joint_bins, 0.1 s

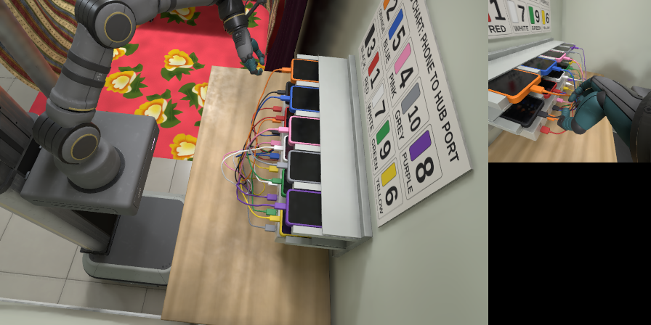R joints -61 40 -12 70 137 -90 -14, 474 279 228, 63 -8 -77, -9 -100 3, 7, tips 14 25 90, 15 54 91, 5 36 61. Torso joints 528. Base. Camera 459 -325 832, -1 46 -89, 99 10 4

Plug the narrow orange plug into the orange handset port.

123 132 125 137 123 136 146 24 128 128 128 128 128 128 128 128 128 128 128 128 128
